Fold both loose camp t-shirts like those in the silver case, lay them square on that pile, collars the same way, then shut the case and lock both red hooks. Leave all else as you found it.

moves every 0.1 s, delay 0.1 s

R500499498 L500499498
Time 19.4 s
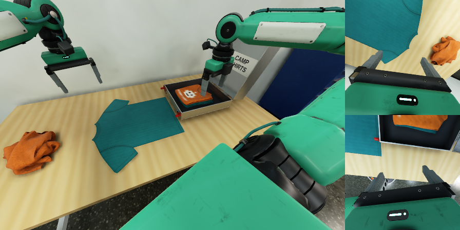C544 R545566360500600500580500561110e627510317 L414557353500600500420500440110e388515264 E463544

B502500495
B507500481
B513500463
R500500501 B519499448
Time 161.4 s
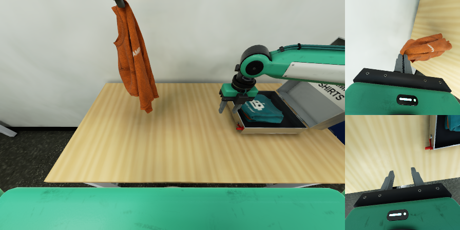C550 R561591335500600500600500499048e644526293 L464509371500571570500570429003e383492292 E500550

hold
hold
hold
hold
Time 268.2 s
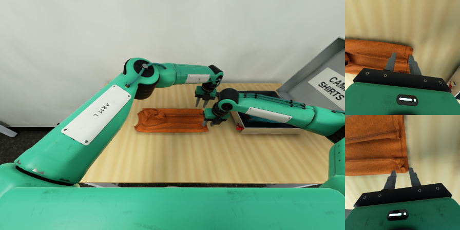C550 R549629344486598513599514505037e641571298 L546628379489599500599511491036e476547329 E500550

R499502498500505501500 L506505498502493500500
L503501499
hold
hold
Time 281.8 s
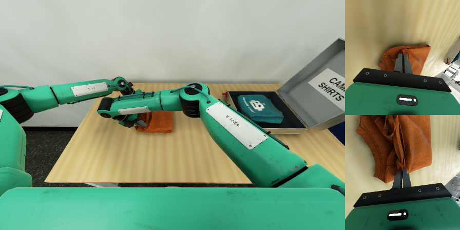C550 R463633344556582513583444500004e522565326 L462633379556583500583444499004e374559311 E500550

hold
R500499499 L500499499
R498500499e496509497 L498500500500500499500
R496500499e496519495 L496500500
R496501498e497524494 L496500499
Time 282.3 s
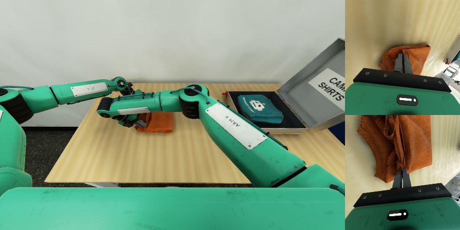C550 R462633344556582513583444499004e522566326 L461633379556583500583444499004e374559311 E500550

R498500498e498519495 L498500499
Re498511497 L500500499
R501499499
hold
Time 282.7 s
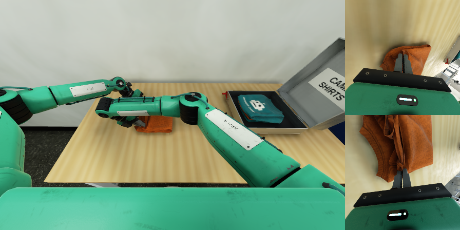C550 R461632344556582513583444499004e522573324 L460633380557583500583443499004e373560310 E500550

hold
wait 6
R500499499500500500518 L500499499500500500518
hold
hold
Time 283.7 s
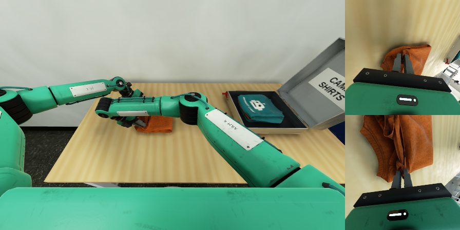C550 R460632344556582513583444499019e522574324 L460633380557582500582443499020e373560310 E500550

hold
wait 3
L495492499500500500503
L489486499500500501503
L490488499
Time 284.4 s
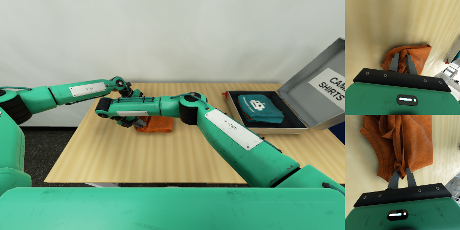C550 R460633344556582513583444499022e521574324 L459632379557582500582443499025e373559310 E500550

L497495499500500500500
L501499499
R502499499
hold
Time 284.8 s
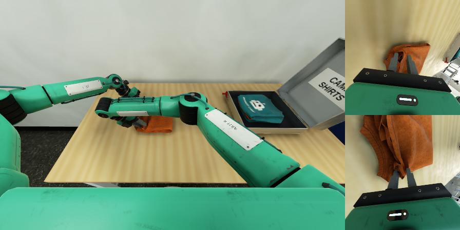C550 R460633344556582513583444499022e522574324 L457629380556583500583444499025e371558308 E500550

hold
hold
R500499499500500503510 L500498499500500500509
R499498499501500505507e505492504 L499497499500500500506
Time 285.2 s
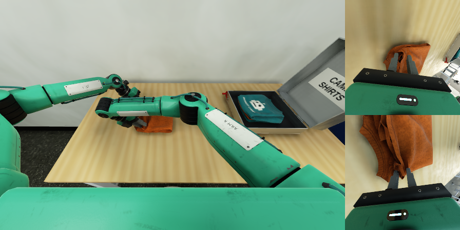C550 R461632344555582513583444499022e522574324 L457629379556583499583444499025e371558308 E500550

R499496500501500507500e508487506 L497495499500500501500
R498494500501500510497e511484509 L496493499500500502500
R496491499500500512500 L496490499500500503500
R495487499500500513500 L496488499500500504500
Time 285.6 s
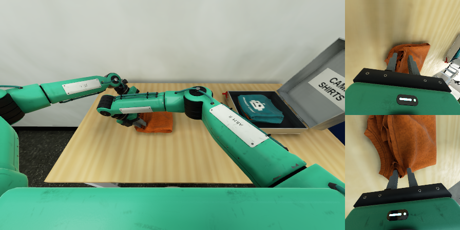C550 R459631344545588514589455499026e526569327 L455627380555584499584445499031e371557308 E500550

R493482499500500513500 L495482499500500508500
R494478499500500513505 L495479498500500513503
R497475499500500512500 L500476499500500516500
R501474499500500512503 L505478499500500517500e519470515
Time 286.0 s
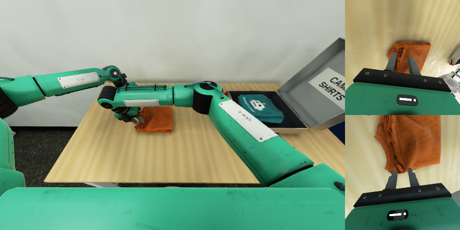C550 R457623344528595514596472499031e534566331 L453620379543590500590457500034e371550309 E500550

R509476499500500511500 L514480500500500516500
R517478499500500510500 L523482499500500516500
R522484499500500509500 L530487499500500516500
R525491499500500510500 L532492499500500515503
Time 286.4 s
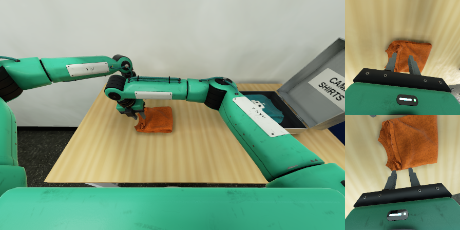C550 R461613344512598514599488499034e545564334 L460612379520598499598480500034e381539316 E500550

R529497497499500510500e546506504 L534497499499500514500
R535499496498500510500 L537500499498500514500
R539500495497500510500 L540502499497500514500
R541502496497500511500 L541502499497500513500
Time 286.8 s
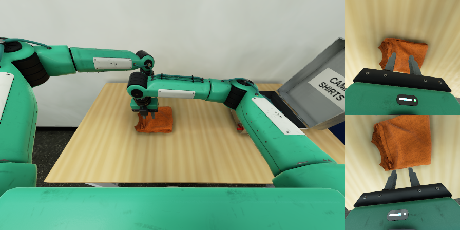C550 R474612343497599512600503499034e565566336 L474612380499600497600501500037e400533326 E500550

R539503497497500510500 L539503498498500511500
R537504497498500509500 L537504498499500510500
R534508497499500507500 L534509498500501509500
R532513498500500507500 L532514499500501507500
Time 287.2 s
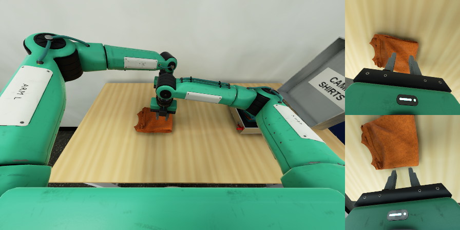C550 R490614342483598509598517499034e588573332 L490614379483598494599517500037e422532333 E500550

R527516499500500506500 L527515499501500505500
R522516499500500504500 L522514499501500504500
R515513499500500503500 L515512498500500503500
R510509499 L510508499500500502500
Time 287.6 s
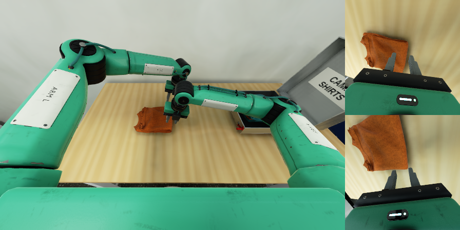C550 R500620342475596509597525499034e603579325 L501620379475597494597525499037e438537335 E500550

R505504499 L504504499
L501501498
L499499499
hold
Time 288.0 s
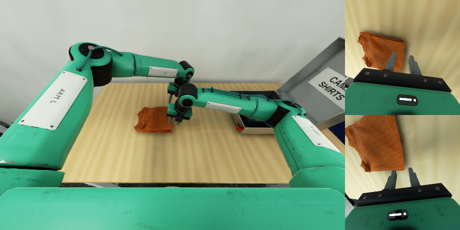C550 R502622342474596509597526499034e607581323 L503622379474596494597526499037e442539336 E500550

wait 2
L498499499
hold
L498499499
hold
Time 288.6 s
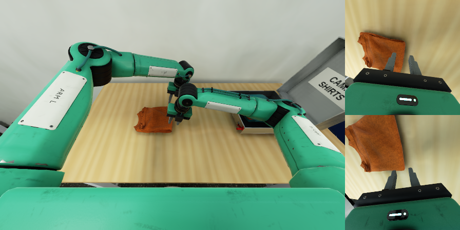C550 R502622342474596509597526499034e607581323 L502622379474596494597526499037e442539336 E500550

hold
hold
R496508500e498502500 L497508499e502503499
R493517500e496506500 L494517499
R491524499 L491523500
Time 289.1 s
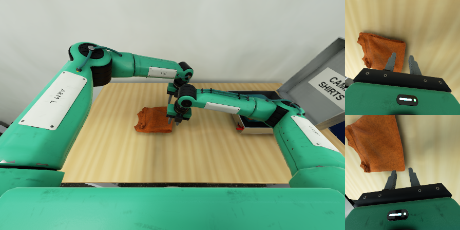C550 R501625343474596509597526499034e607581323 L502625379474596495597526499037e442539336 E500550

R491526499 L490525501
R491524499 L491524500501500500500
R493519499 L493520499
R496511499 L495511499
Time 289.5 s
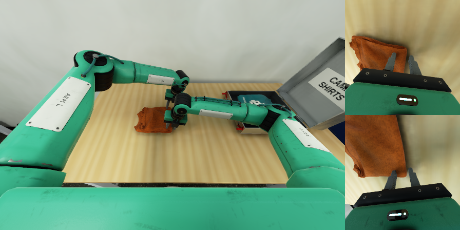C550 R498635342474596509597526499034e604587322 L498635380474596495597526499037e440544336 E500550

L498503499
hold
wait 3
R499500499 L499500499
R499501499 L499501499
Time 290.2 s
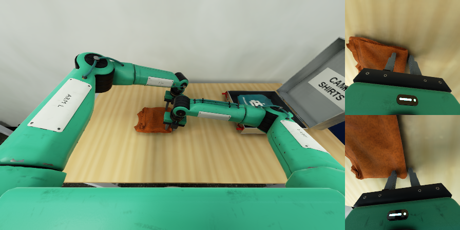C550 R497637342474596509597526499034e603588322 L497637380474596495597526499037e440546336 E500550

R499502499 L499502499
R499502499 L499502499
R499502499 L499502499
R499501499 L499501499
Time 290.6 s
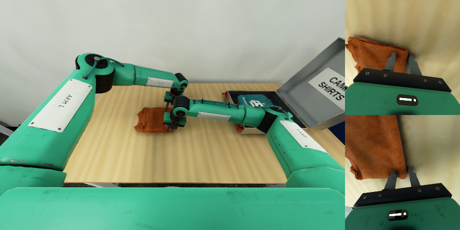C550 R497638342474596509597526499034e603589322 L497638380474596495597526499037e440546336 E500550

R499501500 L499501499
R499502500500500500496 L498502499500500500494
R498502499
R498501499500500500495 L498500499500500500492
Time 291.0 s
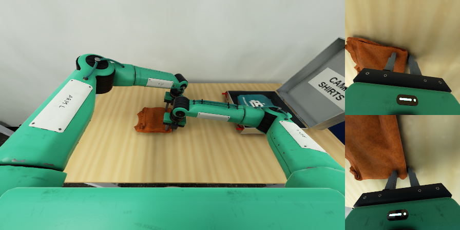C550 R497639343474596509597526499030e602589322 L497639380474596495597526499033e440547336 E500550

hold
R498501500501500500490 L498500499500500500490
R498501500501500500490 L498500499500500500490
R498500499500500500497 L498501499500500500497
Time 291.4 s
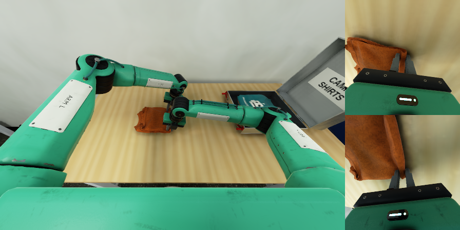C550 R496639343474596509597526499016e602590322 L496639380474596495596526499016e440547337 E500550

L498501499
R498501500 L497501499
hold
hold
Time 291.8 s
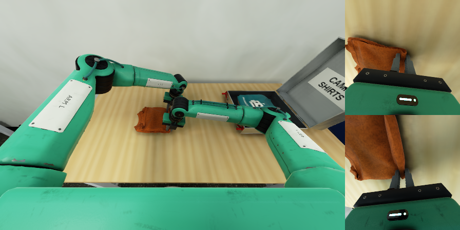C550 R496639343474596509596526499014e601590322 L496640380474596495596526499015e439547337 E500550

hold
R500501499500500500493 L499501499500500500493
R500501499500500500493 L499501499500500500493
R499501500500500500494 L499501499500500499495
R499501500 L499502499500500499495
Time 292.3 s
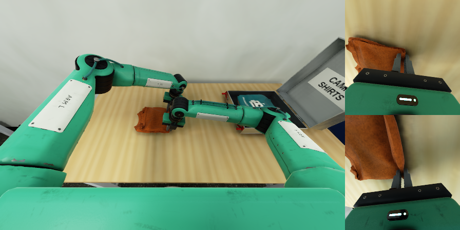C550 R496639343474596509596527500008e602590322 L496639380473596495596527499010e439547337 E500550

hold
hold
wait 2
R499496499500500499500 L498497499
R497490499500500498500 L496491499500500499500
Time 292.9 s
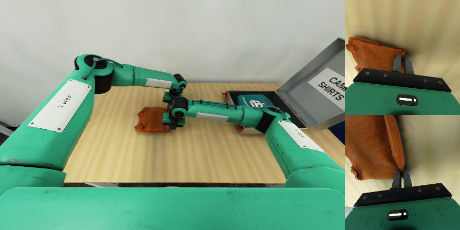C550 R495639343473596509596527500007e601590322 L496639380474596495597526499009e439547337 E500550

R494483500500500497500 L494483499500500498500
R492476500500501497500 L492476499500500497500
R490469499500501496500 L490469499500500496500
R488464499499500495500 L488464499500500495500
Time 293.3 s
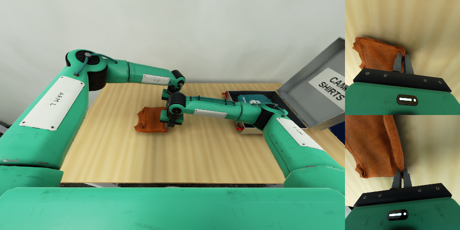C550 R493633343477597509597523499007e598586325 L494633380476597495597524499007e434543336 E500550

R486461500500500494500 L487462499500500494500
R485461500500500494500e474473515 L485461500500500494500
R483461500500500494500e472472514 L484461501500500494500
R483461502500500494500e471473512 L483461501499499494500
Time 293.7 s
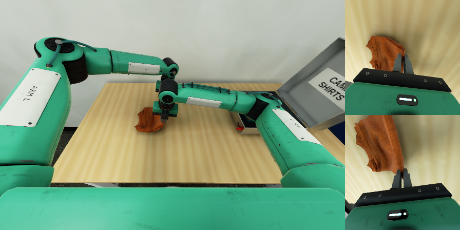C550 R488617343485598509599515499007e588577331 L488617380484599495599516499007e423534333 E500550

R484461502500500494500e471473510 L484461502499500494500
R487461502500500494500e473472508 L487462502500500494500
R491461503500500494500e480468506 L492462503500500494500
R496460504500500495500e487455505 L496460503500500495500
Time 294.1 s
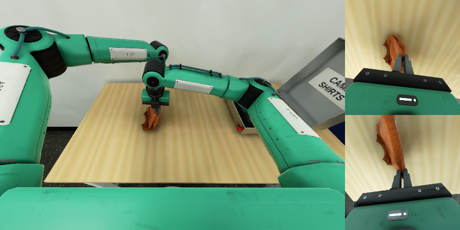C550 R482601344494599509600507499007e576564335 L482601381493600495600507499007e412527329 E500550

R501460506500500495500e495446501 L501460506500500496500
R505459508500500496500e495451499 L505460508500500496500
R507459510500500496500e499454496 L508460510500500496500
R509461511500500496500e500458494 L510461511500500496500
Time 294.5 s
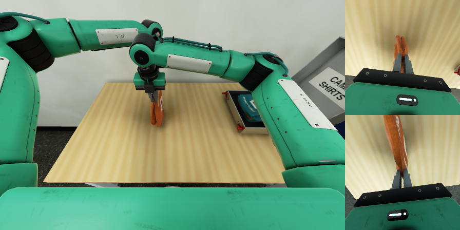C550 R481584347501600509600499499007e572544336 L482584384500600495600500499007e410521327 E500550

R511462512500500497500e500459492 L511463511500500496500
R512462512500500497500e503463491 L512463512500500496500
R515465511500500497500e504468491 L515466512500500497500
R517468511500500497500e505470490 L517469511500500497500
